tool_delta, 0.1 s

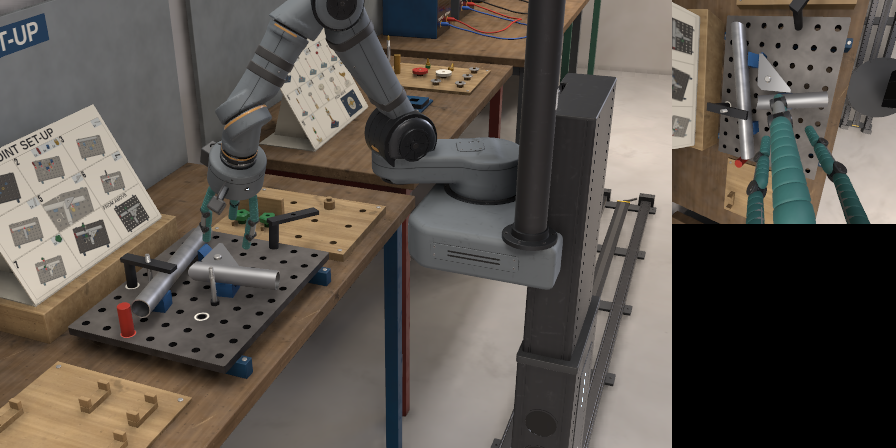R -231 726 1439, -21 90 37, 89 2 45, 72. Base. Camera 917, -2 45 89, 100 4 0

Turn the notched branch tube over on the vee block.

R460513523473506506500 B500500500
